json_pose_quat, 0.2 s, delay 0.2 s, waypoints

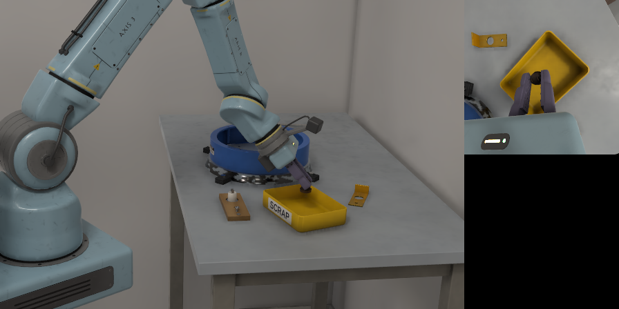R 547 -161 74, 41 -51 -76, -77 -64 1, 17. Camera -506 -1114 609, 63 70 -32, 75 -66 3
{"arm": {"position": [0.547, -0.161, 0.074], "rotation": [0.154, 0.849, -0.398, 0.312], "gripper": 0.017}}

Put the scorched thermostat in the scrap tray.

{"arm": {"position": [0.545, -0.162, 0.041], "rotation": [0.155, 0.846, -0.401, 0.315], "gripper": 0.014}}
